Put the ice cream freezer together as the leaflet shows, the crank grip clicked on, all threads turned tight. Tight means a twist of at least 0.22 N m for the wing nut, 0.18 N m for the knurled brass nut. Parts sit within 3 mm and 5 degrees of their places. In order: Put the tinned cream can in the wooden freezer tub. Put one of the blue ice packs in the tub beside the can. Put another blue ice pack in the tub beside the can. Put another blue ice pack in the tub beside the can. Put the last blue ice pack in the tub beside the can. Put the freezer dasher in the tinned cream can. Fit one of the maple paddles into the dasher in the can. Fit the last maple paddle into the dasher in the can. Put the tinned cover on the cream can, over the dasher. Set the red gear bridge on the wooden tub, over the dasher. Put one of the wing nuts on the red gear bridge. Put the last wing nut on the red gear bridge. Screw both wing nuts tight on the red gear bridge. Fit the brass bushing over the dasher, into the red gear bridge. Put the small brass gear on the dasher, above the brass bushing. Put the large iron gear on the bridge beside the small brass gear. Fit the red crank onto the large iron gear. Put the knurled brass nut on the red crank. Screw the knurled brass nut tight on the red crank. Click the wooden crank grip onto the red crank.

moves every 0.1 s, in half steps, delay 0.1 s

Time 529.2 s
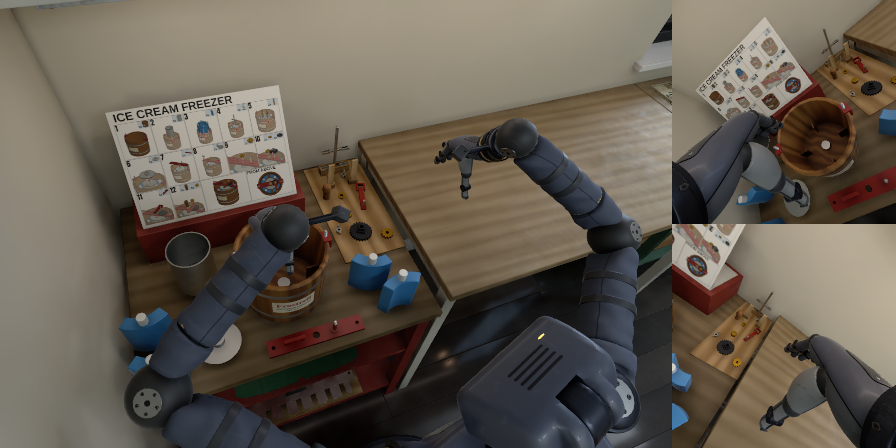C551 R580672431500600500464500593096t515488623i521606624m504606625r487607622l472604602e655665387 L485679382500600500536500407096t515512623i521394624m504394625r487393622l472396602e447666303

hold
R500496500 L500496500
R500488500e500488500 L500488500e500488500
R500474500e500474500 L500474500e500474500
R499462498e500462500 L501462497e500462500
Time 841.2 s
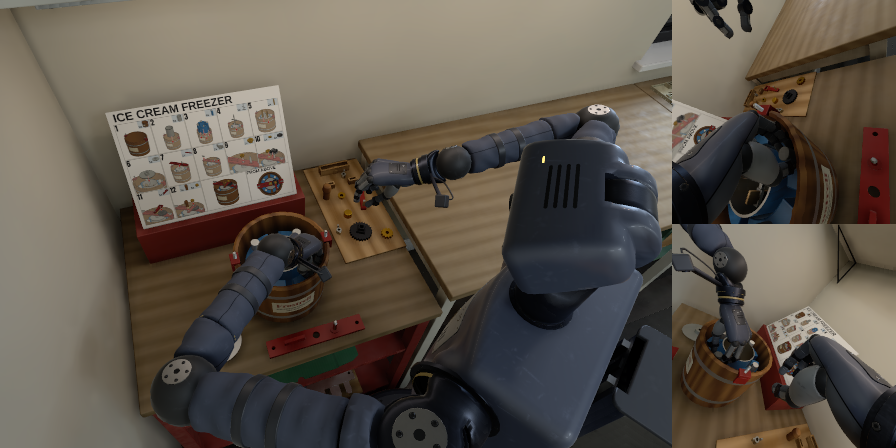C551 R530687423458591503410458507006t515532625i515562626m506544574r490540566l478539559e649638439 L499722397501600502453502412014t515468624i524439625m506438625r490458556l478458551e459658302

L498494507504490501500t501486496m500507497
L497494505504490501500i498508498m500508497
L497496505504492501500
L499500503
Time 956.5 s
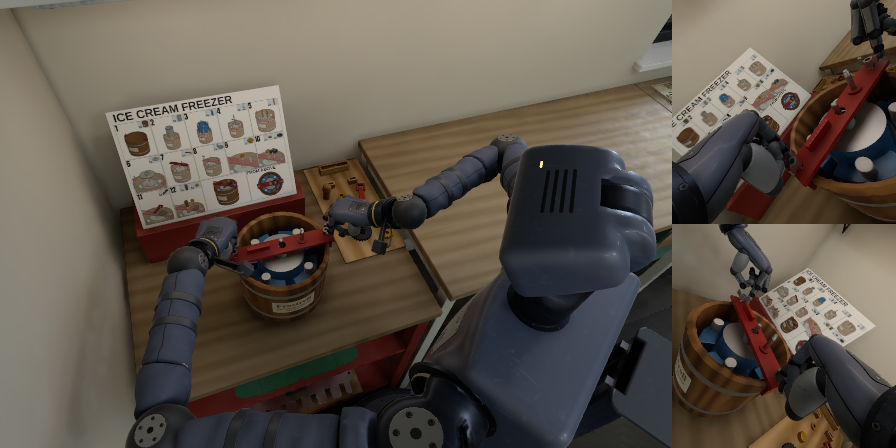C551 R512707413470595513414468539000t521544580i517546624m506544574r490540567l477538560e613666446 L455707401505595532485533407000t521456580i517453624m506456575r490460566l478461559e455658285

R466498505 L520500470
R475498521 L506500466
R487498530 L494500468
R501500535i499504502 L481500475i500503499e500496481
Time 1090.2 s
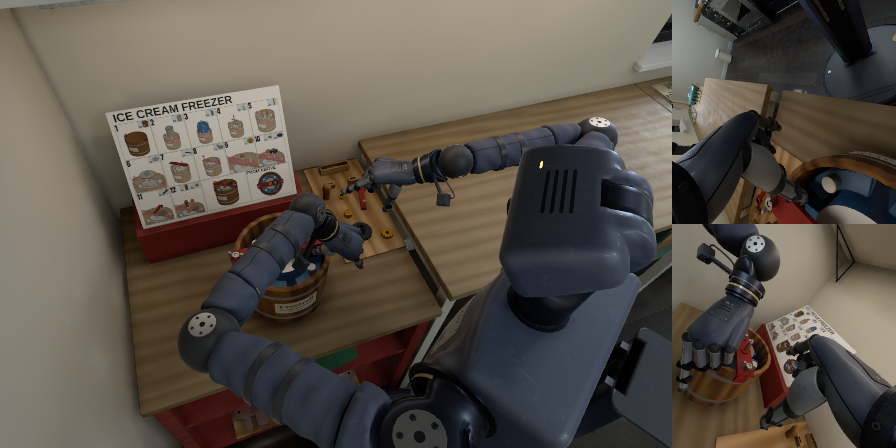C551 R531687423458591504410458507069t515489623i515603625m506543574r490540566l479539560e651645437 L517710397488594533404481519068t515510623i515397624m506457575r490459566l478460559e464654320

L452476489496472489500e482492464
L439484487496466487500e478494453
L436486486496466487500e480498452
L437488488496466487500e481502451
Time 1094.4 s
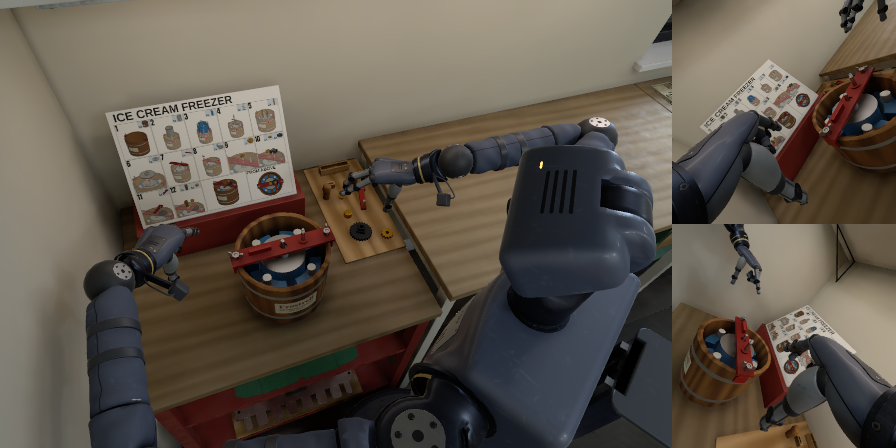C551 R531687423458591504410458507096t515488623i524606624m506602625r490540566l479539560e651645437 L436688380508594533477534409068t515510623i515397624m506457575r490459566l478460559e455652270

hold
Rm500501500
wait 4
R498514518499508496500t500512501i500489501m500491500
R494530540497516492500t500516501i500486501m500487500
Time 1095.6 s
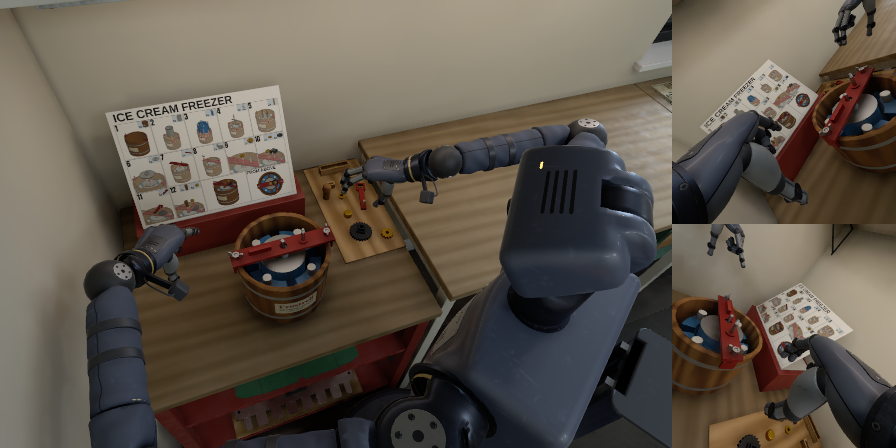C551 R530696435466594507409465524071t515505624i524589625m506592625r490540566l479539560e647648440 L436688380508594533477534409068t515510623i515397624m506457575r490459566l478460559e455652270

R487558580497532486500t500512500i500488500m500488500
R488558578496532487500t500508500i500490500m500488500
R486558578494532487500t500502500i500495500m500495500
R487560580494534487500t500502500i500497500m500495500
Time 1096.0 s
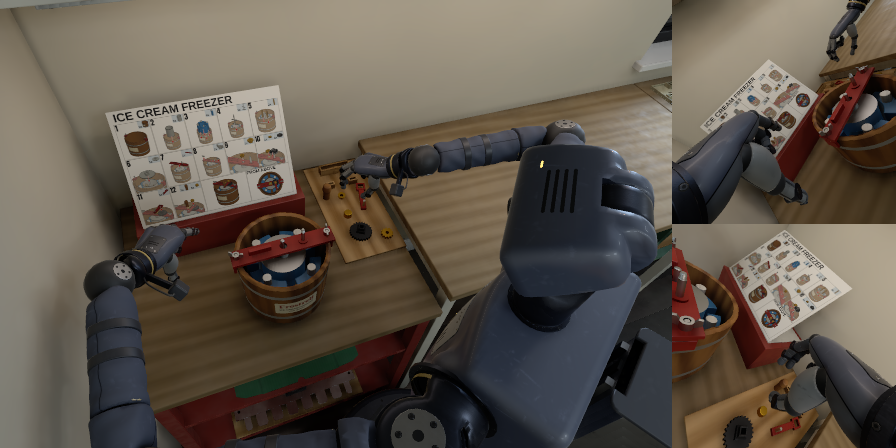C551 R527709452478597511414476546040t515520624i524574625m506576625r490540566l479539560e638653443 L436688380508594533477534409068t515510623i515397624m506457575r490459566l478460559e455652270

R487560580492534488500t500502500i500497500m500498500
R487560580492532488500t501517496i499490498m500491498r500501498l500501498e442522511
R489560580490532489500t500505499i500497499m500497499r500501500l500500499e442520509
R487558580490532491500t500497500i500503500m500500501r500500501l501500500e439522506
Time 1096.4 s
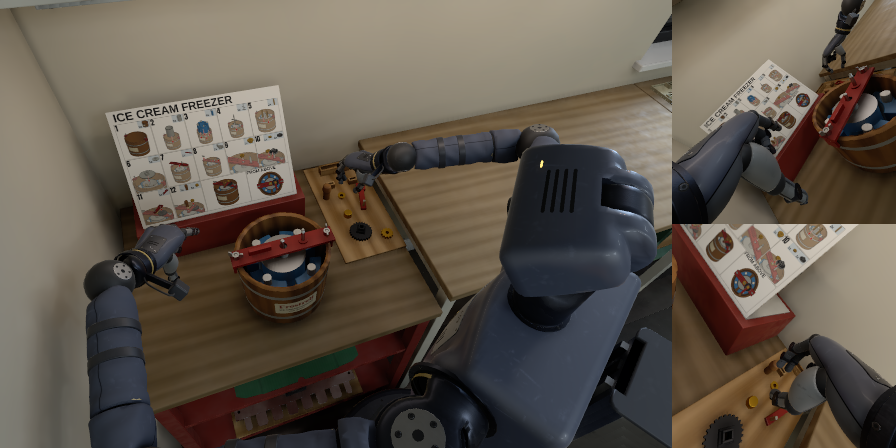C551 R525722470490599508427487567029t515525624i524568625m506570625r490540566l479539559e627658446 L436688380508594533477534409068t515510623i515397624m506457575r490459566l478460559e455652270

R487558580490532491500t499492502m500503501l500500501
R490556575492530490500i500503501m500502501l500500501
R493552553496522493500t500498501
R495542529497512497500
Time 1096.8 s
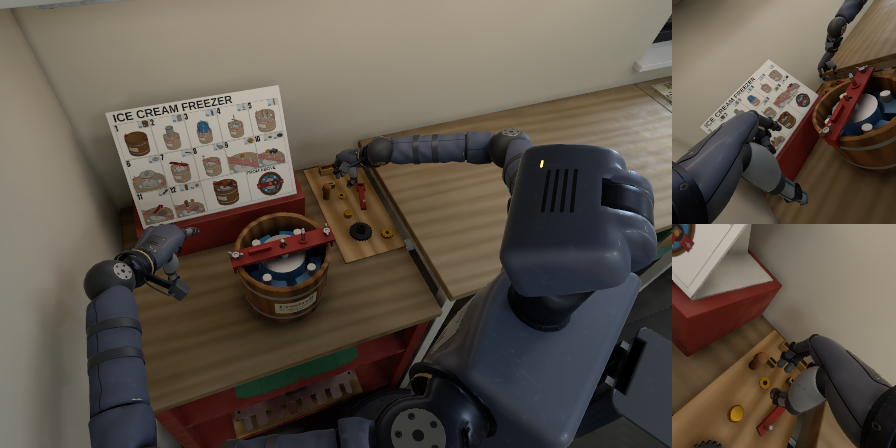C551 R523736488499600501445499584032t515523624i524571625m506570625r490540566l478539560e610665446 L436688380508594533477534409068t515510623i515397624m506457575r490459566l478460559e455652270

R498524513499506498500
hold
hold
hold
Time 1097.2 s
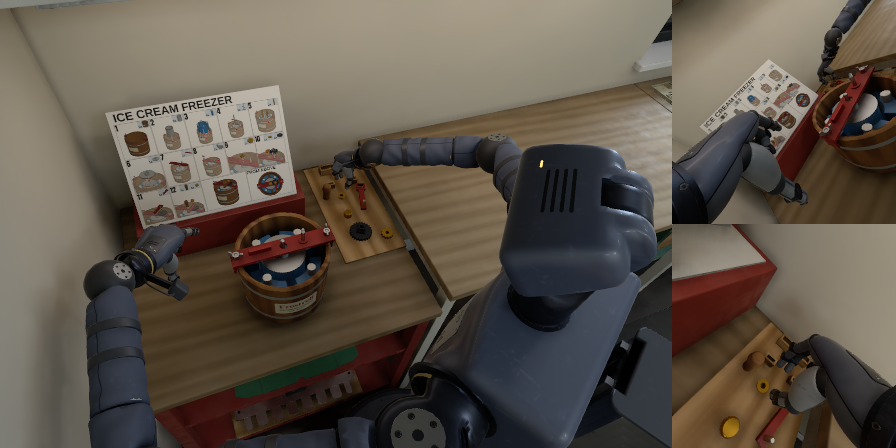C551 R522741491500600500449500586033t515523625i524571625m506571625r490540567l478539560e608666446 L436688380508594533477534409068t515510623i515397624m506457575r490459566l478460559e455652270

hold
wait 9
R500504500
R499522498
R501542497498500501500
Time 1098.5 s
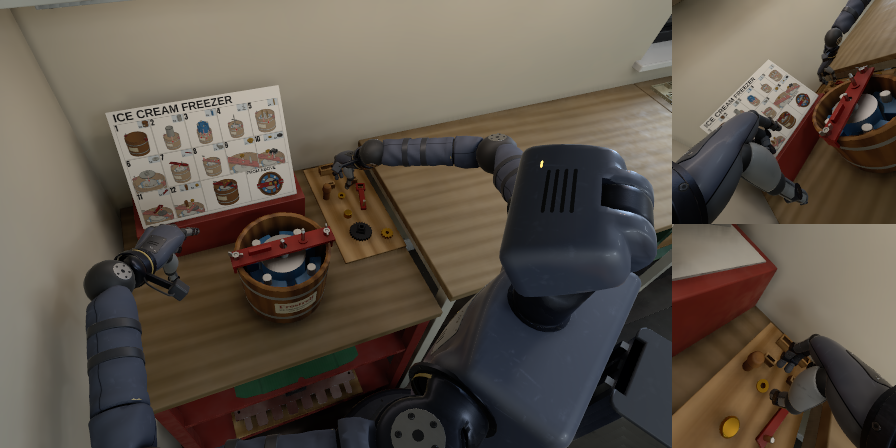C551 R522741491500600500449500586033t515523625i524571625m506571625r490540567l478539560e608666446 L436688380508594533477534409068t515510623i515397624m506457575r490459566l478460559e455652270

R501550497
R500550500
R498544501
R500536500
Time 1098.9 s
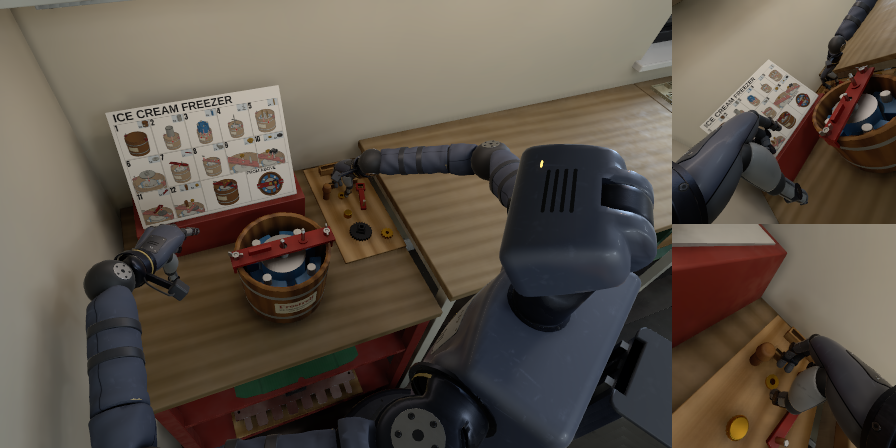C551 R522752490500600499449501586033t515523625i524571625m506571625r490540567l478539560e604672443 L436688380508594533477534409068t515510623i515397624m506457575r490459566l478460559e455652270

R499520498e493504498
R502508499
hold
Rt500506500i500495500m500496500
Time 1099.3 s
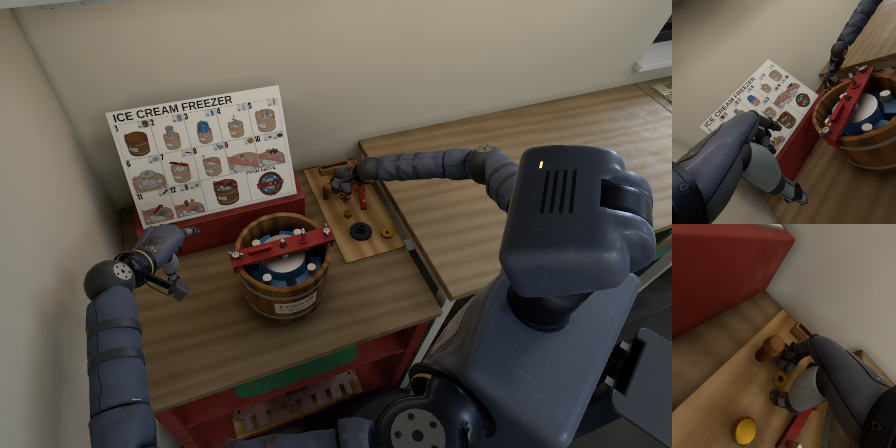C551 R522756490500600500449500586033t515523625i524571625m506571625r490540567l478539560e603673443 L436688380508594533477534409068t515510623i515397624m506457575r490459566l478460559e455652270

Rt500513500i500488500m500488500
R500500500t500513500i500487500m500488500
Rt500503499i500498499m500498499r500500499
Rt501508497i499498498m500500498r500500498l501500498
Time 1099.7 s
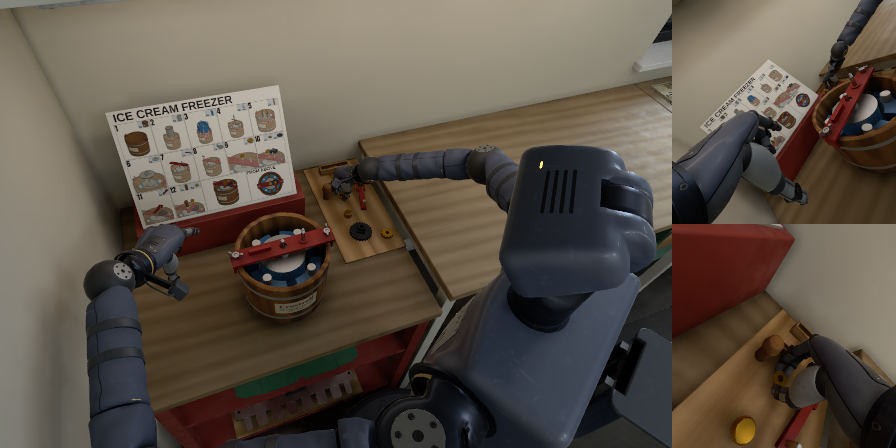C551 R522756490500600500449500586018t514529626i524562626m506562626r490540567l478539560e603673443 L436688380508594533477534409068t515510623i515397624m506457575r490459566l478460559e455652270

Rt502514495i499496497m500497497r500500497
Rt502515495i499494498m500495498r500500497l501500497
Ri499492498m499494498r500500497
Rt501512497r500500497l501500497
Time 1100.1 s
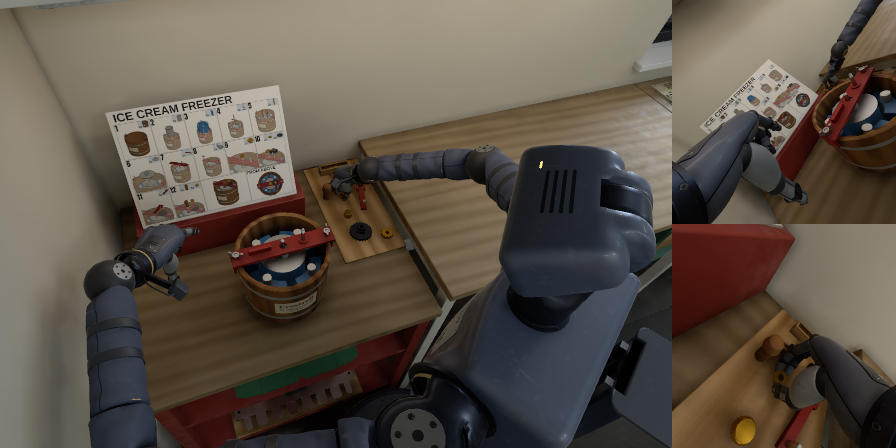C551 R522756490500600500449500586017t515532624i524564625m507564625r490540564l479539558e603673443 L436688380508594533477534409068t515510623i515397624m506457575r490459566l478460559e455652270

Rt501511497i498491498m500493498r500500497
Rr500500497l500501498
Ri498493498r500501497l500500498
hold
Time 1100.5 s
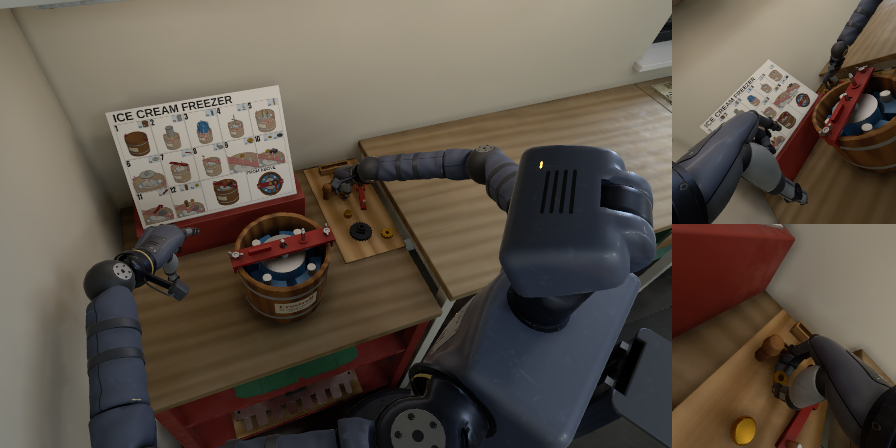C551 R522756490500600500449500586016t515532624i524563625m506563625r490540560l479539555e603673443 L436688380508594533477534409068t515510623i515397624m506457575r490459566l478460559e455652270

Rt501512496r500501497l500501498
hold
hold
Rm500495498r500501499l500501499
hold
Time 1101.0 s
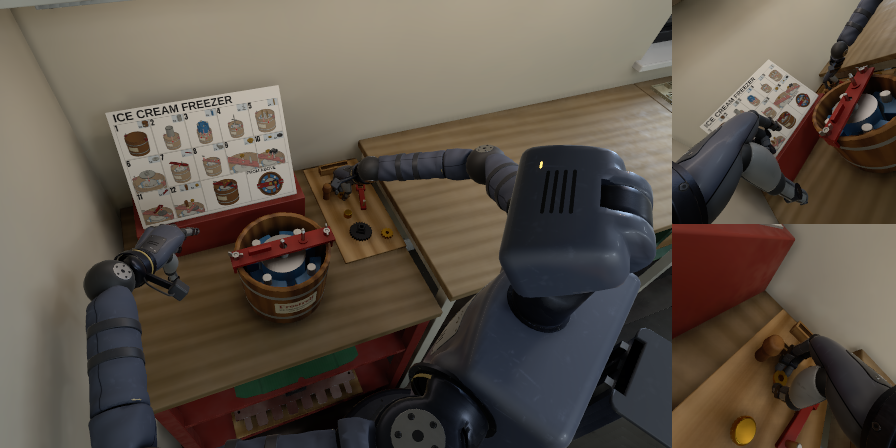C551 R522756490500600500449500586016t515532624i524563625m506563625r490542556l478541551e603673443 L436688380508594533477534409068t515510623i515397624m506457575r490459566l478460559e455652270

hold
Rr499501499
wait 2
R500478500
R501456496
R500436481501498502500
R501428464
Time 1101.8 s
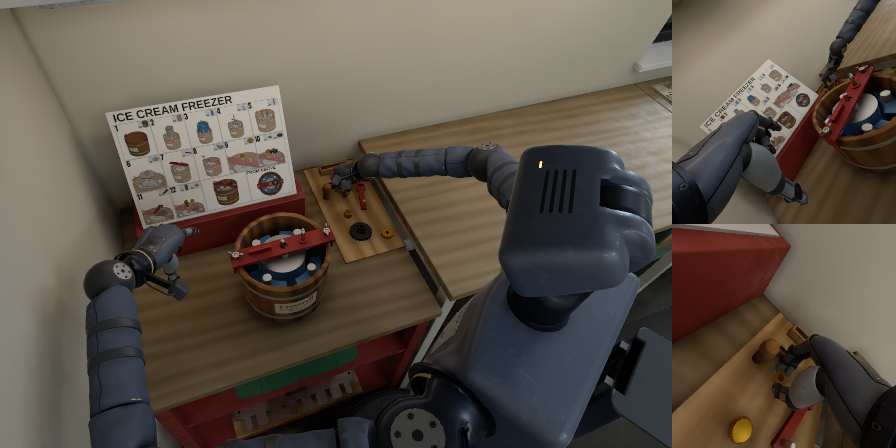C551 R522752490500600500449500586016t515532624i524563625m506563625r490542556l478541551e605671444 L436688380508594533477534409068t515510623i515397624m506457575r490459566l478460559e455652270

R500416451500496500500
R500408443e535456511
R499406441499496498500
R499406441499494498500
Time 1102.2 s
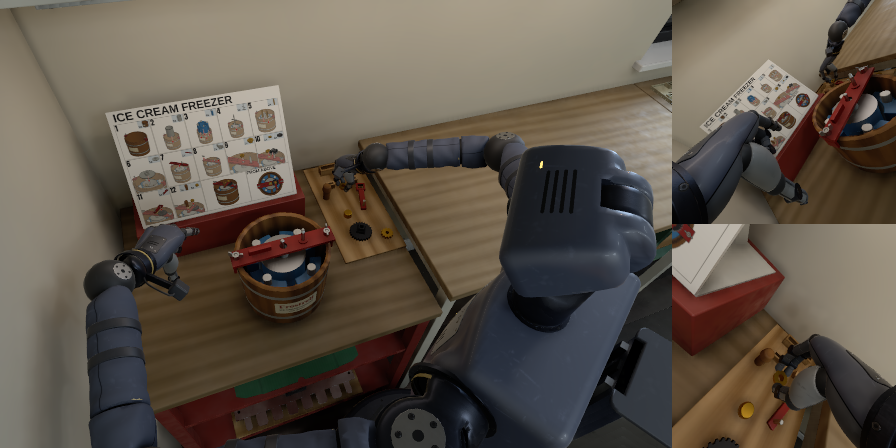C551 R522732479499600500447499585016t515532624i524563625m506563625r490542556l478541551e614661447 L436688380508594533477534409068t515510623i515397624m506457575r490459566l478460559e455652270

R499406439
R498408437498496501500
R488414432498494501500
R479424425497494499500e481474506
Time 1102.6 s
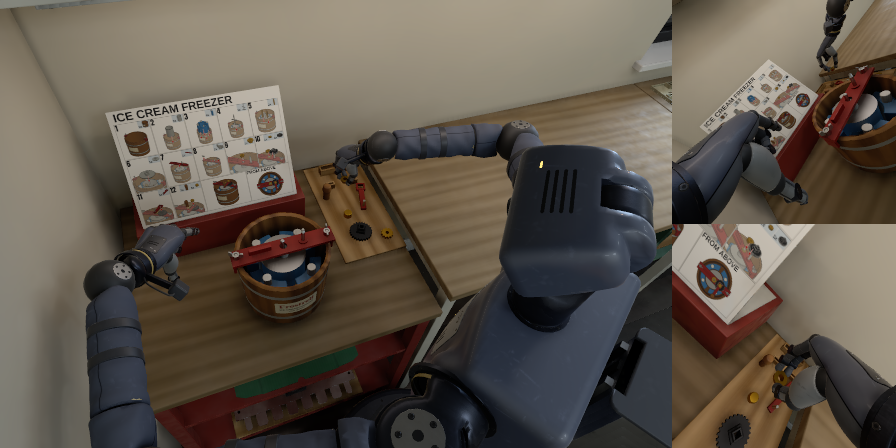C551 R522714468499600501444499583016t515532624i524563625m506563625r490542556l478541551e617657448 L436688380508594533477534409068t515510623i515397624m506457575r490459566l478460559e455652270

R464440417499494498500
R452454413
R442468410500496500500
R438480409498494501500e416500495
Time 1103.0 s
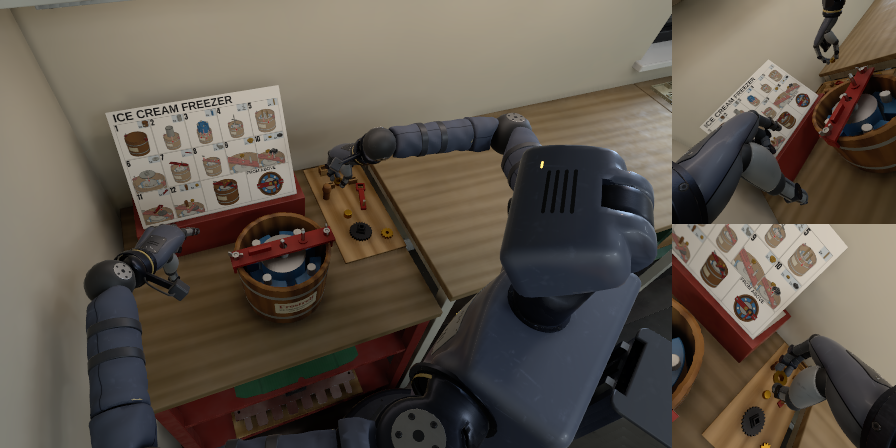C551 R515700450500600500441499581016t515532624i524563625m506563625r490542556l478541551e609654449 L436688380508594533477534409068t515510623i515397624m506457575r490459566l478460559e455652270

R436486410497494499500e410498490
R436486410499496498500e406502483
R436486410500496500500t500512497r500501500e406502477
R436484410500496500500e408500472
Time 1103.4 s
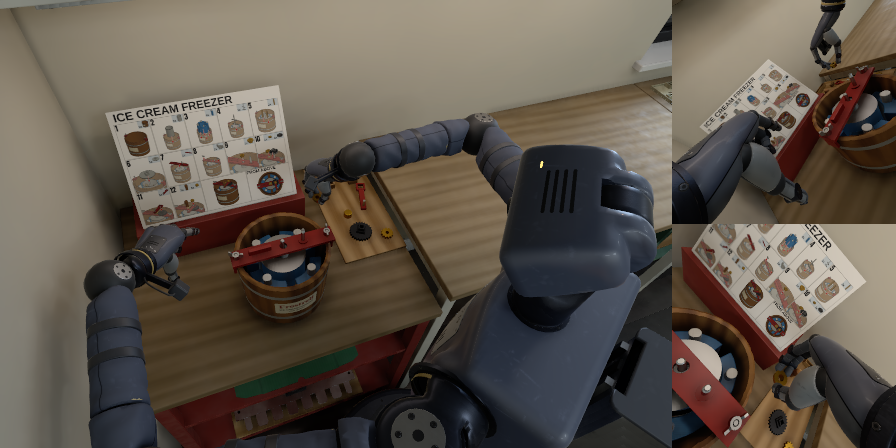C551 R501697431500600500438500578016t515532624i524563625m506563625r490542556l478541551e590654446 L436688380508594533477534409068t515510623i515397624m506457575r490459566l478460559e455652270

R438484411500494500500e408496466
R440488415e413498460
R452500434500496500500e433498465
R470508455e458504474
